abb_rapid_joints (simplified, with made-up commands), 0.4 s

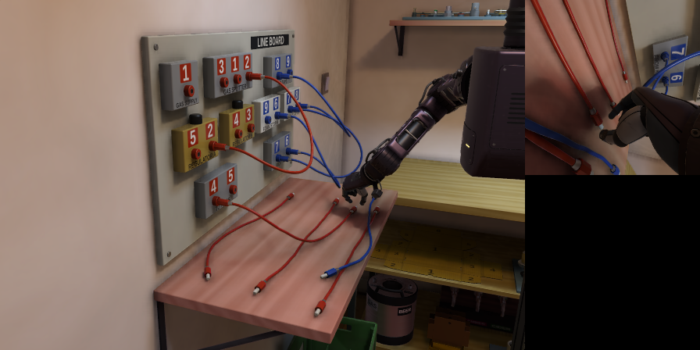R joints 13 80 -62 118 2 -71 75, 329 -433 36, -13 -51 -85, 97 -24 0, 12, tips 12 22 105, 13 57 105, 6 36 62, -8 34 55, -18 33 50. Torso joints 820. Base. Camera 298 962 547, 21 -93 -30, -98 -22 0
MoveAbsJ [12.9,80.2,-61.9,118.4,2.0,-71.2,74.7], v10, fine, tool0;
g_MoveTo 12.2;
Set_thumb [12.4,21.7,104.8];
Set_index [12.6,56.6,105.3];
Set_middle [5.6,36.4,62.5];
Set_ring [-8.2,33.9,55.4];
Set_little [-17.8,32.5,49.7];
Set_torso [820.2];
Set_base [0.0,0.0,0.0];

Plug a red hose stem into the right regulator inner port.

MoveAbsJ [13.2,78.7,-61.9,117.2,1.8,-71.5,74.2], v20, fine, tool0;
g_MoveTo 12.4;
Set_thumb [12.4,21.8,104.8];
Set_index [13.0,56.4,105.9];
Set_middle [5.5,36.3,61.9];
Set_ring [-8.2,33.3,54.9];
Set_little [-17.4,32.6,49.1];
